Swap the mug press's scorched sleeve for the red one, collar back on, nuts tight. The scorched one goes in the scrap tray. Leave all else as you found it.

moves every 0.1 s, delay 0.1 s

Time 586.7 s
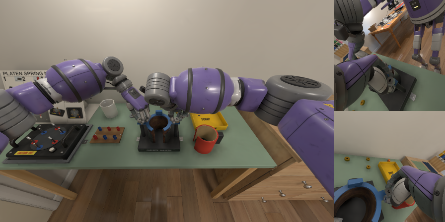C542 R511587335500600500569500572017t515530624i523562625m505562624r490541564e567535301 L471587334500600500410500544017t515469624i524437625m506436625r490460564e412539286 E500542

R501500501500454500500i497482493m500484493r500500497 L500500500500453501500t503474490i498515495m499513495r500500497
R501500500500446500500t503533486i498483494m500485494 L500499500500446500500t503473489i497516495m499513495r500500497e463493471
R501500500500448500500t502529488i499485495m500487495r500500497 L500499500500448499500t504472488i497516494m499514494
R501500500500452500500t501525491i499488496m500489496 L500499501501453499500t504474490i496514495m500512495r500500497
R501500500500454500500t500521493i499490497m500491497r500501497 L500500501501455499500t503478492i497512496m500509496
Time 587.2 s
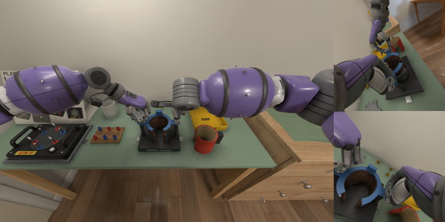C542 R511587335501600499488501599017t516530624i523562625m506562625r490541560e588530294 L471587334499600500409499458015t515468624i525438625m506438624r490460560e396535274 E500542

R501500500500457501500t500516495i499493497m500493497r500501497 L501500501500458499500t503483494i497509497m500507497r500499497
R501501500500457501500t499513496i499493498m500494498e520497486 L500500501499457500500t502486495i498508497m500505498
R501501500500455500500t499511497i499494498m500495498r500501498 L500500501500456500500t502488497i498507498m500504499r500499498
R501500500500456500500t499514496i499492498m500493497 L500500501501456500500r500499499
R500500500500458501500t500519494i499489497m500491496r500501499 L500500501501457500500t502484495i498508497m500505498r500499499
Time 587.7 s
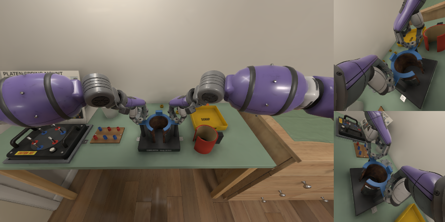C542 R511587335502600500420501561018t515530624i524563625m506563625r490542556e597530289 L471587334500600500467500406017t515470624i524438625m506437625r490458557e397535274 E500542

R500501500500459501500m500490496 L500500501500458500500r500499499
R500500501500456501500e488521508 L500500501500456500500t502485495
R500500500500455500500t501518494i498491497m500491496e480527512 L500500502500455500500t503485495i498508498e532502526
R500501500500450500500t500509498i499495499m500496499 L500500502500450500500t501493498i499504499m500502499
R500501500500446500500t501500500i500501500m499500500 L500500501500446501500t500499500i500499500m500499500e544495528
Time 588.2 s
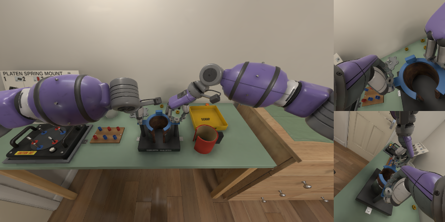C542 R511587335500600500401500483018t515530624i524562625m506563625r490543556e588539293 L471587334501600500547500412017t514470624i524438625m506438624r490457556e411537286 E500542

R500500500500472500500t500499500m500501500 L500500501500472501500t501500500i500498500e524480515
R501501500500517499500t500499500i500502500m500502500 L499500501500517501500t501501500i500497500m500498500
R501500499501545499500t499499500i500502500m500503500 L499500499499544500500t502501500i500497500m500498500
R500500499501549500500t500497500i500503500m500503500e534490481 L499500499499549500500t501501499i500496500m500496500
R500500501500548501500t500496500i500505500m500504500r500498504 L499500500499549500500t500503499i500495500m500495500r500502504
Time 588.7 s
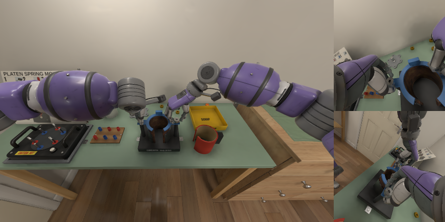C541 R511587335501600500400501507024t515527624i524566626m506566625r490543556e593538291 L471587334500600500525500403024t515474624i524435625m506434625r490457556e406532283 E500542

R500500501500545501500m500504500r500499505 L499500500500546500500t500503500r500501505
R500500499500543500500i499503500r500499505 L500500500500544500500m500498501r500501505
R499499499500542500500m500501500r500499506 L500501500499543500500r500501506e483495483
R500500500500542501500r500499505e495503503 L499501500499543499500r500501505
R500499501501543501500r500499504 L499500501500543499500r500501504
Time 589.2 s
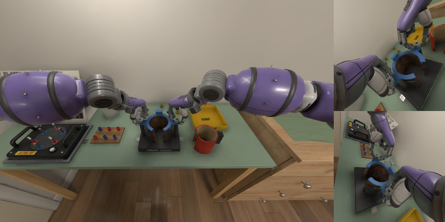C542 R511588335501600499435501576031t515524624i524570626m506570625r490540564e597534289 L471587334499600499448499415031t515477624i524431625m506431626r490460564e396530273 E500542

R500500501501543500500r500500502 L499500501500542499500r500500502
R499499501500542500500e478501515 L499499501500541499500m500499500
R499500500500543500500 L500499501500543499500e509515509
R500500501500547500500 L500500501500547499500
R500501501500552500500t500502500i500497500m500497500 L501501500500552499500t500497500i500502500m500503499
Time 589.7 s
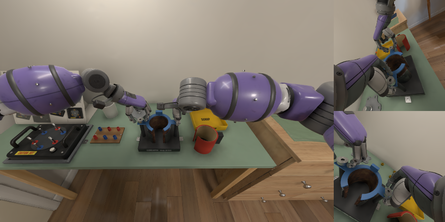C542 R511587335499600500511500599031t515524624i523570626m506570625r490540566e584536296 L471587334499600500402499479032t515477624i524431625m506430626r490460566e399535276 E500542

R499501500499554499500t500504500i500494500m500495500e453495519 L501500500500555500500t500495500i500504500m500505499
R499501499499552499500m500495500e452478517 L501499500500552500500m500505500
R500499499500533499500t500504500i500495500m500495500e470479509 L500499500500533500500t500496500i500504500m500504500
R500499499500513499500t500504500i500497500m500496500 L500500500500513500500t500496500i500504500m500504500
Rt500499500i500499500m501500500 Lt500495499i499502500m500502499
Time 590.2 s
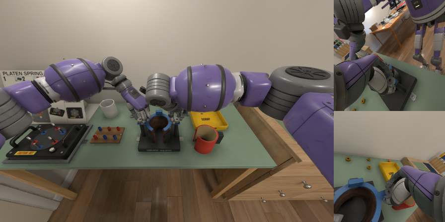C542 R511587335500600500572500569021t515528624i524564626m506564625r490540566e566531302 L471587334501600500412501547021t515472624i524435625m506436625r490460566e413538287 E500542

R500501500499496500500t501515496i499491497m500493497r500500499 L500501500500496501500t502478493i498509497m500509496r500500498
R500500501499477500500t503529489i498484494m499487494r500500497e517489496 L500501500500477501500t505463483i497517494m499516492r500500497
R500500500500456500500t504533486i497482493m499485493 L500500500500456501500t505462481i497518493m499517492
R501499499500448500500t503530487i498486494m499488494r500500497 L500500499501448500500t504466485m500515494r500500497
R501499500500448501500t503527489i497486495m500488495r500500497 L500500500501449500500t504468486r500500497e469489473
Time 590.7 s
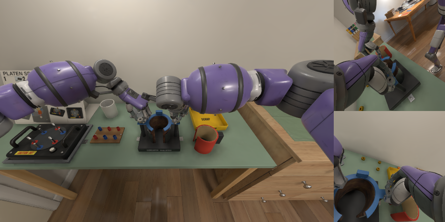C542 R511587335501600499528501596015t516531624i524562625m506561624r490540563e578528299 L471587334499600500400499497016t515468624i523436625m505439624r490460563e402537279 E500542

R501499500500451501500t501524491i498486495m500489495 L500500500500451500500t504471487i498516494m500513495
R501499500501455500500t501521492i497488496m501490496r500500497 L501500500500455499500t503474490i499513496m499511496r500500497
R500500500500456500500t500518494i498489497m500492497r500501497 L501500499500457499500t503479493i499510497m499508497
R500500500499457501500t499515495i498490497m500493497 L501500500500458500500t502482494i499508498m500506498r500499497
R501500500499456501500t499513496i499491498m500494498r500501498e517496488 L501501500500456500500t502485495i499507498m500505498
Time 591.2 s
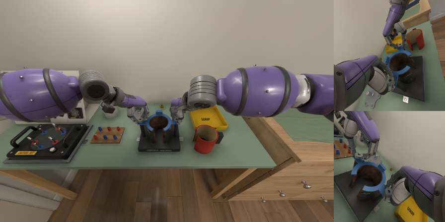C542 R511588335501600499447501585016t516531624i524562625m506562625r490541558e595528290 L471587334499600500436499424016t515469624i523437625m505439625r490459558e395532272 E500542

R501500500500458501500t499511497i499492498m500495498r500501498 L501500501500457500500t502488496i499506498m501504498r500499498
R500500500500459500500t499510497i498492498m500494498 L501500501500459500500m501503499r500499499
R501500501500461500500t500511497r500501499 L501500501500460500500t502484495i499507498m500505498
R501500501500459501500e492521506 L501500501500458500500t503478493i499509498m500508497r500499499
R501500501500455501500e484533510 L501500501500454501500t504475491i499511497m499510496
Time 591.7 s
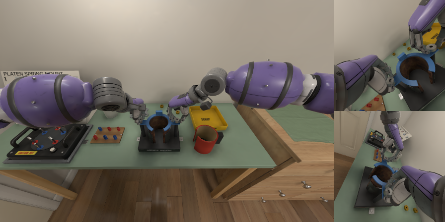C541 R511587335501600500403501525017t515530624i524562626m506562625r490543556e595531290 L471587334501600500506500400017t514470624i524437625m506438625r490458556e402534279 E500542

R501500500500452500500t500508498i499495499m500496499 L501500502500452501500t503483495i499507498m500506498
R501500500500448500500t500502500i500499500m500499500 L500500502499447501500t501496499i499501499m500501499e542502528
R500500500500458500500t500499500i500501500m500501500 L500500501499458501500t501501500i500498500m500499500r500501501
R500501500500498500500t500498500i500501500 L500500501500498501500t501501500i500497500m500498500e505494503
R500501500501536499500t500498500i500502500m500502500 L500500501500535501500t502501500i500497500m500497500e474491485
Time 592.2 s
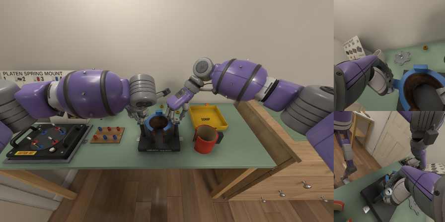C542 R511587335500600499407500464020t516528624i524564626m505564625r490543556e584539295 L471587334501600500563500422022t512473624i524436625m506437625r490458556e415534289 E500542

R501499499501549499500t500498500i500502500m500503500 L499500499500548501500t502501500i500496500m500497500
R500499500501549500500t500496500i499506499m500506500r500499502 L499500499499549501500t501502499m500496500
R500500501500547501500r500499505 L499501500499547501500e468497474
R499500500500544501500i500504499m501504500r500499505 L499500500500544500500t501502500i500498500m500497500r500501504
R500499499500542501500i500501500m501501500r500499506 L499500500500543500500r500501505
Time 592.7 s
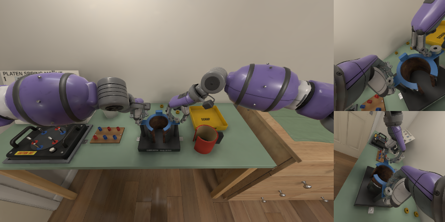C542 R511587335501600500412501547031t515524624i524570625m506570625r490542560e597533288 L471587334499600500483500401028t514475623i524432625m506432625r490459557e399532276 E500542

R500500499500542500500r500499505 L499500500499543500500i500498501m500498501r500501506
R500500500500543500500r500499504 L499500501499543500500r500500505e490495490
R499499501501542501500 L499500502500541499500r500500504
R499499501501542501500 L499500502500541499500r500500503
R499500501500542500500 L500499501500542499500
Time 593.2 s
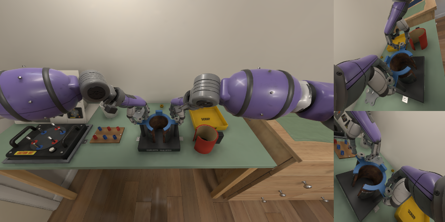C542 R511587335500600500470500595031t515524624i524570625m506570625r490540565e592533292 L471587334499600500419499441031t515476624i524430626m506430625r490460565e395531272 E500542

R500501501499546500500 L500500500500546500500
R500501501499551499500i500499500m500499500e458504520 L500500500500550500500i500502500m500501500
R500501500500554499500t500504500i500495500m500495500e452498520 L500500500500554500500t500496501i500506500m500505500
R499501499500555499500i500495500m500495500e451484517 L500500500500556500500i500506500m500505500
R500500499499543499500i500495500m500495500e460480512 L501500499500543500500t500496500i500506500m500505500
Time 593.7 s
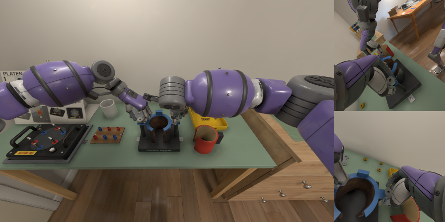C542 R511587335499600500558501581025t515527624i524567626m506567625r490540566e571533301 L471587334500600500405500530025t515474625i524434626m506434626r490460566e408536284 E500542

R500498500500521499500t500504500i500495500m500496500 L501499500500521500500t500497500i500502500m500501500
Rt500506499i500497499m500497499 Lt501490497i499506498m500504498r500500499
Rt502522493i498490497m499491496r500500498 Lt502482494i498510496m500508496r500500497
R500500501499485500500t503529489i498487495m499488494r500500497e511490497 L500501501500485501500t501487496i499508497m500506497
R500500501499463500500m499488494 L500500501500462501500t502486496i499508498m500506498r500500497
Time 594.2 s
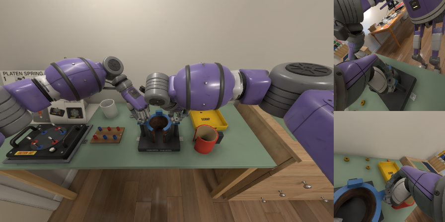C542 R511587335500600499567500574017t515530624i523562625m506562624r490540564e567528301 L471587334500600500408500540017t515469624i524436625m506437624r490460564e411537286 E500542

R501500500500449500500t503531487i498485494m500486494r500500497 L500500500500449500500t502482494i498511496m500507497r500500497
R501500500500446500500i498485495r500500497 L500500500501447499500t502478492i497513496m500509496
R501500500500448500500t502528489i498486495m500487495 L500500500501449500500t503475490i497514495m500511495r500500497
R501500500500454501500t502526490i498488496m499488495r500500497e537499481 L500500501500454500500r500500497
R501500500500456501500t501522492i498490496m499490496 L500500501500456499500t503476491m499510496
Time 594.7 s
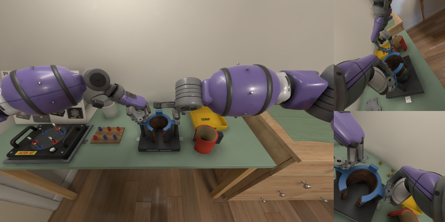C541 R511587335501600499482501598017t516530624i524562625m507562625r490540560e589526294 L471587334499600500412499452016t515469624i524437625m506438624r490460559e396533273 E500542

R500500500500457500500t501519494i498491498m499491497r500501497 L500500500500458499500t503477491r500499497
R500500500500456500500t500516495i498492498m500492497e519498487 L500500500500457500500t503478492i498513496m499508497
R501500500500456501500 L500500501500457500500t502480493i498512496
R501501500500458501500t500514496m500493497r500501499 L500500502501458500500t502481493m501507497r500499499
R500501501500461500500t500513496i499492497 L500500502501459500500t502482494i498511497r500498499
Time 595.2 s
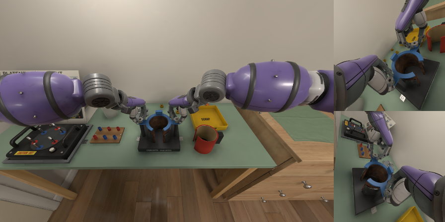C542 R511587335501600500418501557018t516530624i523563625m506563625r490542557e597526289 L471587333500600500470500405016t515469624i524437625m505438624r490458556e397532274 E500542

R500500501500460500500t500515495r500501499e494518505 L500500502500458500500t502483494i498510497m500506498
R500500501499456500500t500517495i499491497m500492497r500501499e487530509 L500500502500455500500m500506498
R500500500499452500500t500515496i499492498m500493498 L500500502500452500500t502486496i499507498m500505499
R500500500500447500500t500506499i499497499m500497499 L500500501500448500500t501494499i500503499m500502499e541501528
R500500500500448501500t500499500i500501500m500500499r500499501 L500500501499448501500t501500500i500499500m500499500e543489526
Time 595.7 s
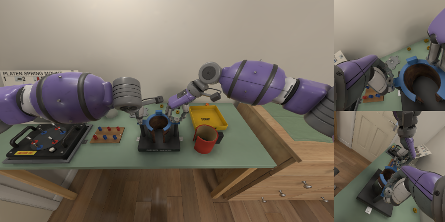C542 R511587335501600500403501477018t515530624i524563625m506563625r490543556e587537294 L471587334501600500552500414017t513471624i524438625m506438625r490457556e412534287 E500542

R500500500500464501500t500498500m500501500 L500500501499464501500t501500500i500498500m500498500e533487518
R500500500500486500500t500498500i500502500m500502500 L500500500500486501500t501501500i500497500m500498500
R500500499t500498500i500502500m500503500 Lt502501500i500497500m500498500
Rt500496500i500504500m500504500 Lt502503500i500494500m500495500r500501501
Lt502504500r500502505
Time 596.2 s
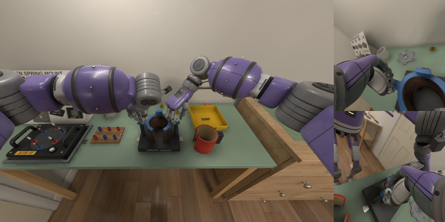C542 R511587335500600500415500447025t515526624i524566625m506566625r490542557e579538298 L471587334500600501576500435024t514474624i524434625m506434624r490457556e420531292 E500542

Rt500498500i500503500m500503500r500500502 L500500500499500500500t501503500r500503506
Ri500502500m500502500r500499505 Lm500498501r500502508
R500500500501503500500r500499505 L500500500500502500500i499500500
R500501501501521500500r500499506 L500501500500521500500r500500504
R501501501500542499500r500499505 L500501500500542500500e468493482
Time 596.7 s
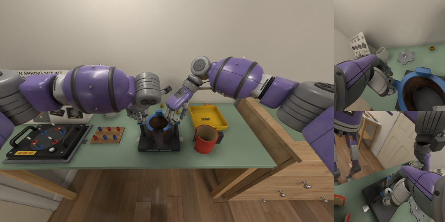C542 R511587335500600501409501459031t515524624i524569625m506569625r490541562e583538296 L471587334500600500568500427031t515476624i524430625m506430625r490460565e417531290 E500542

R501499499500550500500 L499499499500549500500
R500498499500548501500 L499499499500548500500
R499500500500545501500r500500501 L500500500500546500500e466498474
R499500500500542501500 L500500500500543499500
R500500499500540501500 L499500500500541499500
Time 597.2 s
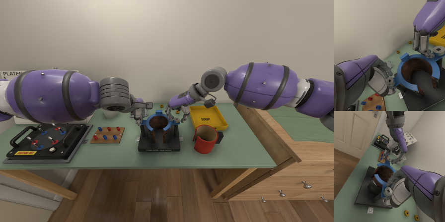C542 R511587335501600500409501541031t515524624i524569625m506569625r490540566e597532289 L471587334499600500489500401031t515477624i523430625m506430625r490460566e400528277 E500542

R500500499500541500500e501498499 L499500499499541499500e483493483
R500500500500540500500 L500500499499540500500
R500500502500540501500 L500500501500539499500
R500499502500540501500 L499500501500539499500
R499499501500540500500e479500514 L499500501500539500500
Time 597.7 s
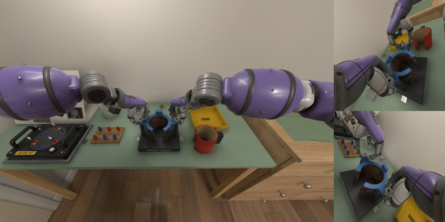C542 R511587335500600499461500592031t515524624i524569625m506569625r490540566e594533291 L471587333499600499425499434031t515477624i523430625m506430625r490460566e395527272 E500542

R499500500500540500500 L500500501500540500500e507515508
R500501501500545499500 L500500500500545499500
R500501501499550499500t500502500i500499500m500499500e458504520 L500501499500550499500t500499500i500501500m500502500
R500500500499554500500t500505500i500495500m500496500e452500519 L501499500500554499500t500495500i500504500m500505500
R500501500500554500500e454491515 L501500499500554500500m500505500
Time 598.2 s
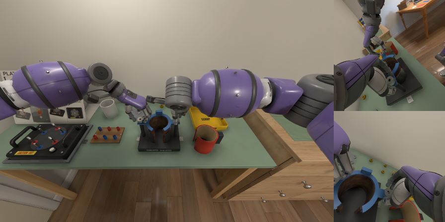C542 R511587335499600499544501590028t515525624i524568625m506568625r490540566e575533299 L471587334500600500401500514028t515475624i523432625m506432626r490460566e405535281 E500542

R500500500500538499500t500505500i500495500m500496500 L501500499500539500500i500504500m500505500e530507520
R500499500500516499500t499500500i500498500 L500499500500516500500t500496500i500504500m500504500
Rt501510497i499496499m500497499r500500499 Lt500492498i500503499m500504498
R500500500499499499500t503524492i498490497m499491496r500500497 L500500500501499501500t502476492i499510497m500511495r500500498
R500501500499481499500t504537484i498484494m499485493e514492497 L500501500501481501500t504463483i498516494m499518491r500500497
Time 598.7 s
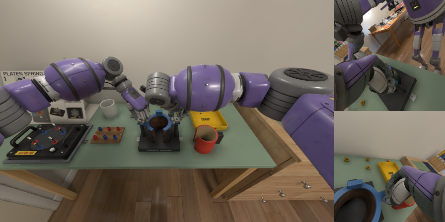C542 R511587335500600500572500569019t515529624i523563625m506563624r490540565e566532302 L471587333500600500412500547018t516470624i523437624m506437625r490460565e412537287 E500542

R501500501500459500500t504536483i498483493m499486493r500500497 L500500500500459501500t504465484m499517492
R502499501500448501500t504536484i498483494m500485494r500500497 L500499500500448500500t502473489i498512496m499515493r500500497e464492472
R502499501500447500500t504533485i497484494m500486494 L501500501500447500500t502474490r500500497
R501499501501450500500t503531487i497486495m500487495r500500497e543495480 L500500501500450500500t502473489m500516493
R501500501500455500500t501527490i497488496m500490496r500500497 L500500501501456500500t502475490i498511496m500514494r500500497
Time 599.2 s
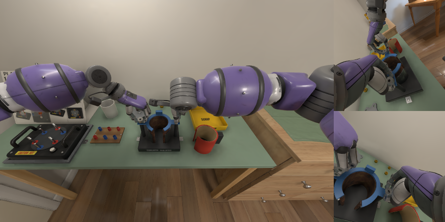C541 R511587335501600500497500600015t517531624i524561625m506561624r490540561e586528295 L471587333499600499407499465016t516468624i524438624m505437625r490460560e397533275 E500542

R501500501500457500500t500520493i498492497m500494497 L499500501501458500500t501480493i498509497m501511496
R501500501500457501500t499516495i498493498m500495498r500501497e525497484 L499500501500458500500t501482494i499508498r500499497
R501500501500457501500t498512496i498495498m500497498 L499500501500458500500t500484495i499507498m500511496
R501500501500456500500t498511497i498494498m500496499 L499500501500456500500t500486496i499506499m499509497
R501500501500457500500t498512497i498493498r500501499 L499500501500457499500t500487496i499506498m499510496r500499499
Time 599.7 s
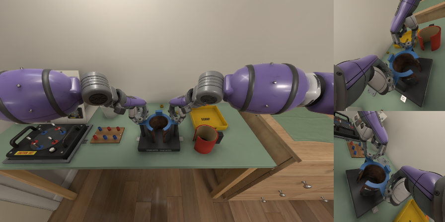C542 R511587335501600499427501568017t516531624i524563625m506563624r490541557e596527289 L471587333499600500458499409017t516469624i524438625m506436625r490459557e396530273 E500542

R501500502500458501500t499519494i498489496m500492497r500502499 L499500501500458500500
R501500502500457501500t500523491i498486495m500489495 L499500501500457501500m500509496r499499499
R500500502500454501500t500522492i498487496m500490496e485529510 L499500501500453501500t500485496m500510496r499499499e529501525
R500500502500450501500t499515495i499491497m500493497 L499500500500450500500t500489497i499505499m500507498r500499500
R500500501500447501500t500504499i499498499m500498499 L499500500500447500500t500497499i500501500m500502499r501500500e541503527
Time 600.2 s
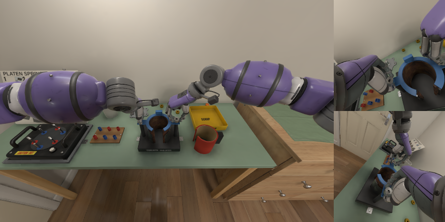C542 R511587335501600500400501493016t516532624i524563625m506563624r490543556e590537292 L471587334501600500538500408017t516470624i524438625m507437625r489457556e409532285 E500542

R500500501501454501500t500499500i500501500m500501500r500499500 L499500500500455501500t500500499i500499500m499499500e537494522
R500500501501494500500t500498500i499501500m500501500 L499500500500495501500t500501500i500498500m499498500
R500500500500533499500t499498500i500502500m500502500 L499500499500534500500t500501500i500497500m500498500
R500500499500549500500t499497500i499501500m500503500e535491481 L499500498500549500500t500501500i500497500m500497500
R500500500500549501500t500496500i500503500m500504500 L499500499500550500500t499503500i500495500m500495500r500501502
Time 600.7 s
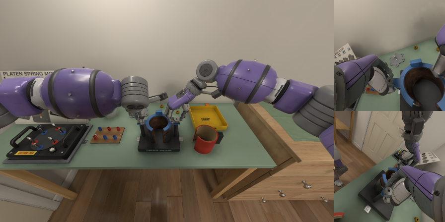C541 R511587335502600500400502498022t516529624i524566625m505565624r490542556e591537292 L471587334500600500534500406023t516472624i524434625m506434625r491457556e408530285 E500542

R500499501500545501500 L500500501500547500500t499504500i500495500r500501505
R499499500500542501500t500497500i500502500r500500502 L500499500500543499500r500503506
R499500499500541501500r500499505 L500499500500542499500i499499500r500502506e478496479
R500500499500541500500t499498500m501501501r500498506 L500500500501542499500r499501505
R500500500500542500500i500501500r500498506 L500500500501543499500
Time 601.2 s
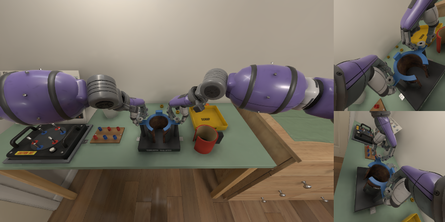C542 R511587335501600499428501570029t516525624i524569625m506569625r490541560e597531289 L471587333499600499456499410031t515476624i524430625m506430626r490460564e396529273 E500542

R499499501501542501500r500499505 L500500500500542499500r500499502
R499499502501541500500r500500504 L500499501500541499500
R500500501500541500500 L500499501501540499500r500500501
R500501500500544500500 L500499501501544499500
R500500501500548500500e462503519 L500500500500549500500
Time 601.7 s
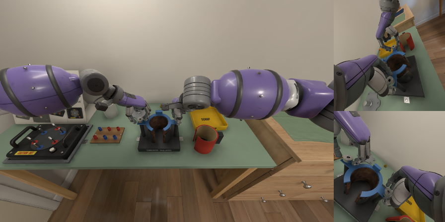C542 R511587335500600500498500600031t515524624i524570625m506569625r490540566e587533295 L471587334499600500406499466031t515476624i523430625m506430626r490460566e397532274 E500542

R500500501499553500500t500504500i500495500m500495500 L501500500500553500500t500496500i500503500m500505499
R500501500499555499500e451495518 L501500500500555500500
R499502499499548499500i500495500m500495500e456489514 L501500499500548500500t500496500i500504500m500505500
R500499499500528499500t500501500i500499500m500499500 L500499499500528500500t500496500i500504500m500504500
Rt502518495i499492497m499492496r500500499 Lt500496500
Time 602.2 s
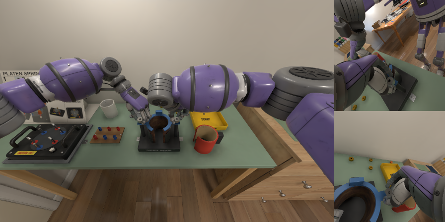C542 R511587335500600500572500570024t515526624i524565625m506564625r490540566e566531301 L471587333500600500411500546022t515472624i523435625m506435625r490460566e412536287 E500542

Rt504535486i498484494m499484492r500500497 Lt500498499i501500500
R500500500500491500500t506546476i497478491m499479489 L500500500500491500500t501484495i499506498m500508497r500500498
R501500502500470500500t505542478i497481492m499482491r500500497 L500501501500470500500t502475491i499510497m500512495r500500497
R501500502500452500500t505542478i496480492m498481491r500500497e539490488 L500500500500452501500t503475491i498511497e465494474
R501499501500447499500t504539481i497484494m497482492 L500500500500447500500t503474490i498512496m499513494r500500497
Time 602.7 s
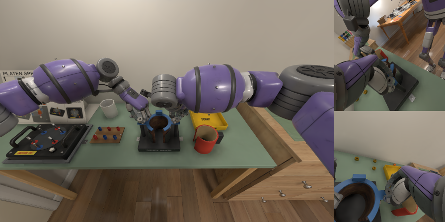C542 R511587335500600500541500591015t516530624i523560624m504560623r490540562e575529300 L471587334499600500400499510017t515469623i524436625m506437625r490460563e404535281 E500542

R502500500500449500500t503533485i498486495m502486494r500500497 L500500500500449500500t504472488i498513495m499515493r500500497
R502500500500452500500t499528489i499488496m505491496r500501497e539496480 L500500500500453500500t504471488i498514495e480485481
R501500501500457500500t497523492i498490497m503492497 L500500500501458500500t504469486i497517494m500517492r500500497
R501500501500458500500t495517495i499493498m500494498r500501498 L500500500500459500500t503471488i497515495m500516493r500499497
R501500500499457500500t494513496i499495498m500496498r500501498 L500500500500458499500t502473489i497514495m500515494
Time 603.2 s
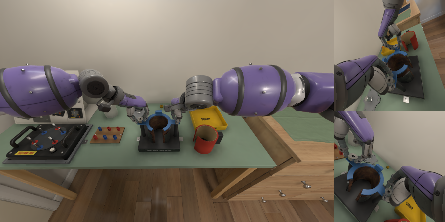C542 R511587335501600500459501591016t518530624i523561625m506561624r490541558e593528291 L471587333499600500427499432016t516468623i524437625m506437625r490460559e395529272 E500542

R501501500499456500500t495510497i500497499m500497499 L500500500500457500500t502476491i498513496m499513495r500499498
R502501501500456501500t496509497r500501499e508498494 L500500500500456500500t502479493i498511497m499512496r500499498
R502500502500458501500t498513496i499494498m500493497 L500500501500457500500t501481494i498510497m499511496
R502500502500459501500t499521493i498490497m500489495 L500500501500458500500t501484495m500510496r500499499
R501500502500456501500t499522492i498489497m500487495e490527507 L499501501500456500500t500486496i499508498m501508497r500499499
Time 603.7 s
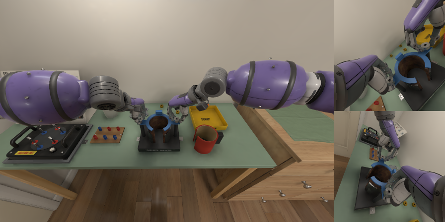C542 R511587335501600500407501537017t516530624i524562625m506563625r490542556e596529289 L471587333500600500495500400017t516468624i524436625m505437625r490458556e400530278 E500542

R501500502500451501500t499522492i498489496 L499501501500452500500t499489497i499506498m501506497
R501500502500448501500t499511497i499495498m500494498 L499500501500449501500t500495499i499503499m500503499
R501501502500445500500t500499500i500500499m499500500 L499501500499445501500t500499500i499500500m499500500r500501501e543500527
R500500501500472501500t500498500i500501500m499501500 L499501500500472501500t500500499i500499500m499499500e524490514
R500500501500517500500t500498500i500501500m500501500 L499500500500518501500t500500499i500498500m499498500
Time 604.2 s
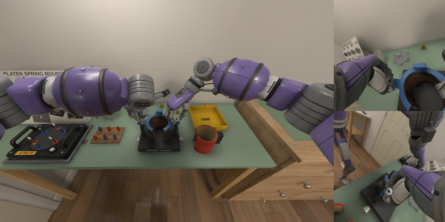C542 R511587335500600500409500458020t517529624i524564625m506564625r490542556e582538296 L471587333500600500568500427020t515472625i524436625m505437625r490458556e417530290 E500542

R501500501501544500500t499498500i500502500m500502500 L500500499500544500500t501500499i500497500m500497500
R500499500501548500500t499497500i500503500m500503499 L500499499500548500500t500502500i500496500m500496500
R500499501500546501500t499497500i499503500m500503499e524484485 L500499500500546500500t500505500i500495500m500495500r500501504
R500500501500544501500 L500500501500545499500t499505500m501496500r500501505
R500500499500541501500t500498500r500499504 L500500500501543499500t499503500i500499500r500501506
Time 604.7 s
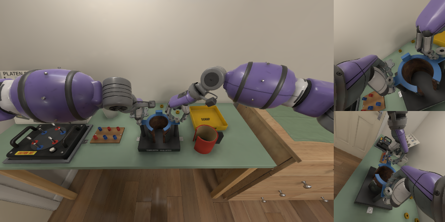C542 R511587336501600500407501537027t516526624i524568625m506568624r490542556e596532289 L471587333499600499495499400030t516475624i524430625m505431625r490459560e401529278 E500542

R499500499500541501500i500501500r500499505e503496498 L499500500501542499500r500501505
R499499500500541500500t500498501m500501501r500499505 L499499500500542499500r500500504
R499500501500543500500i500501501r500499506 L500499500500543499500e492495491
R500499502501542501500r500499505 L500498501500542499500
R500500501501541501500i500501500 L499499501500541499500r500500501
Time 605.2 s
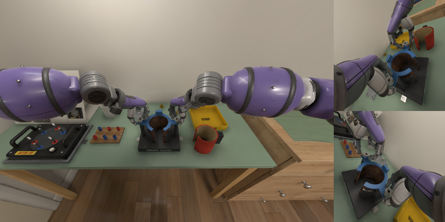C542 R511587335500600500459500591031t516524625i524569626m506570625r490540564e594531291 L471587333499600499426499433031t515476624i524430625m506430625r490459565e395528272 E500542

R500500500500541500500 L500500501501540499500
R500500500499545500500r500500501e465501519 L500500501501545500500e514523514
R500500501499551500500t499502500i500499500m500499500 L500500500500551500500m500501500
R500501501500554499500t499506500i500496500m500495500e453502519 L500501499499554500500t500496500i500504500m500505500
R499501499499554499500e449489517 L501500500500555500500
